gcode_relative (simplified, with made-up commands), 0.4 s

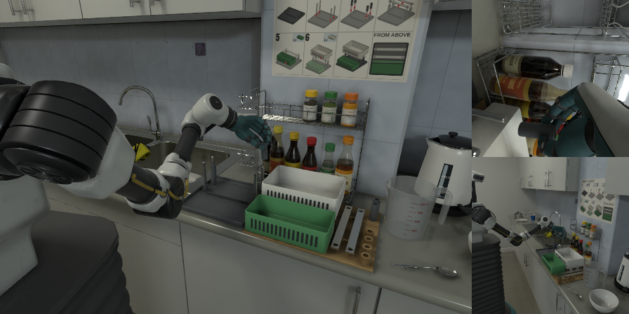R 632 -340 1043, -3 -76 -65, 100 -6 2, 15, tips 15 32 124, 22 61 126, 4 62 125, -12 56 122, -27 57 109. Base. Camera -266 -458 1376, 90 21 -38, 22 -98 -1

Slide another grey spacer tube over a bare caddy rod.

G91 G1 X1.8 Y4.3 Z-8.1 A-0.8 B-0.2 C-0.2 S0.0
